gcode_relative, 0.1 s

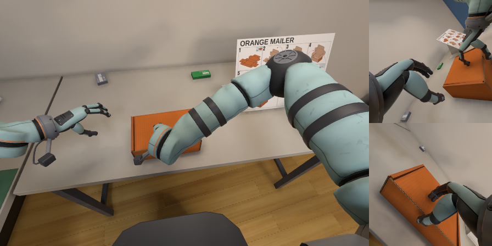R 412 20 84, 8 1 -100, 99 11 8, 51, tips 13 7 105, 17 71 105, 3 69 105. L 450 194 172, 28 -43 -86, -61 61 -50, 54, tips 12 -5 104, 18 -72 106, 4 -72 105. Base. Head -8 49. Camera 111 -10 586, 59 -10 -80, -15 -99 1

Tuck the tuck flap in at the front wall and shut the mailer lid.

T1 G91 G1 X0.4 Y-0.1 Z-1.8 A0.0 B0.0 C0.0 S52.2
T1 M100 (middle) 0.0 2.4 0.1
T2 G91 G1 X0.0 Y0.0 Z0.0 A0.0 B0.0 C0.0 S54.4
